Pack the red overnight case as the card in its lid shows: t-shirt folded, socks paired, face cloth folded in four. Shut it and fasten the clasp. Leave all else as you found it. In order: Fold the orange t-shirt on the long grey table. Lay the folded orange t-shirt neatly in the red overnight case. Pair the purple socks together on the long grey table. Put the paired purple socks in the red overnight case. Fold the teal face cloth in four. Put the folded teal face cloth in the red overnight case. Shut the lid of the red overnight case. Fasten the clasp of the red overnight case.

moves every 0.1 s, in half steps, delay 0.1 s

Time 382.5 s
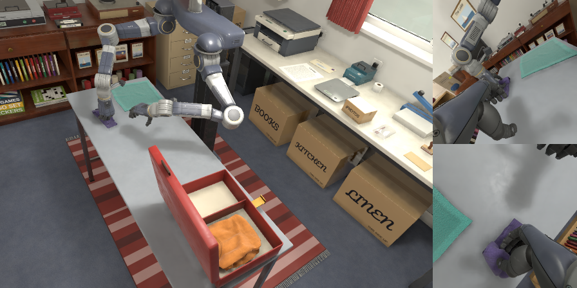C543 R384768579454572552548569446022t515528624i521565625m504565625r487566621l472567609e382690636 L437752551478596516578527444059t515490624i521416625m504416625r487415622l472413609e544713524

R513492485t500496500i500505500m500505500r500505500l500505500
R515488483t500497500l500504500
R513480485496502496500t500495500i500505500m500505500r500505500l500505500
R513474489491504491500
R508470495485504489500t500495500i500505500m500505500r500505500l500505500
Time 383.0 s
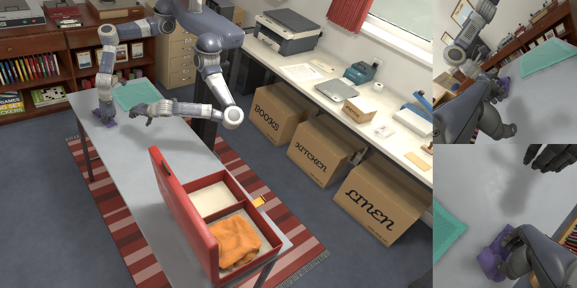C543 R388764574457575550549566443035t515522624i521572625m504572625r487572621l472574609e382688634 L437752551478596516578527444059t515490624i521416625m504416625r487415622l472413609e544713524

R502466498479506484500
R498466506477508480500t500495500i500504500m500505500r500504500l501505500e480494553
R493470510477508482500i500503500r500503500e482496557
R495482508485504489500e489498537
hold
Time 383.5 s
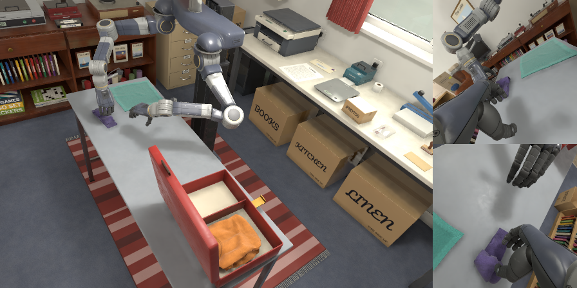C543 R387756574471588537554547430046t515517624i521577625m504577626r487578621l473580609e378688647 L437752552478596516578527444059t515490624i521416625m504416625r487415622l472413609e544713524

hold
hold
R498500506498502498500
R495496508494502496500t500499500i500501500m500501500r500501500l500501500
R495496510490502495500 L500500504
